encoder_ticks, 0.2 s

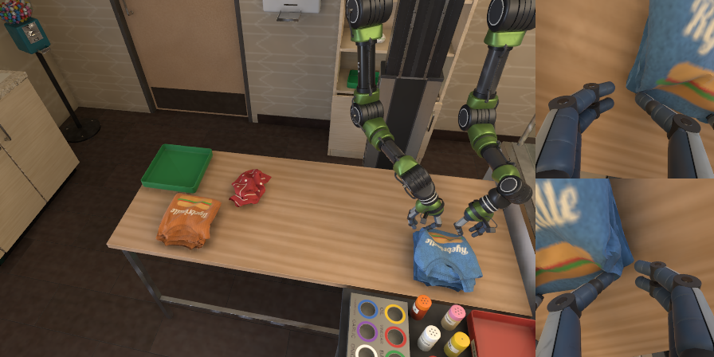R joints -30 9 82 31 -64 127, 480 68 72, 0 0 -100, -25 -97 0, 26, tips 0 -23 145, 12 20 146, -12 20 147. L joints 11 1 92 40 -90 94, 481 226 72, 0 0 -100, 23 -97 0, 26, tips 0 22 146, 12 -21 147, -12 -21 147. Torso joints 750. Base. Camera 1345 -262 1190, -66 -18 -73, -21 98 -6
1707,2150,2981,2396,1323,3498,26,0,-23,145,12,20,146,-12,20,147,2171,2062,3089,2502,1020,3115,26,0,22,146,12,-21,147,-12,-21,147,750,0,0,2048

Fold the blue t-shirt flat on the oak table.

1706,2137,3024,2392,1301,3499,26,0,-22,145,12,20,146,-12,21,147,2177,2051,3127,2504,1000,3110,25,0,22,146,12,-21,147,-12,-20,147,750,0,0,2048
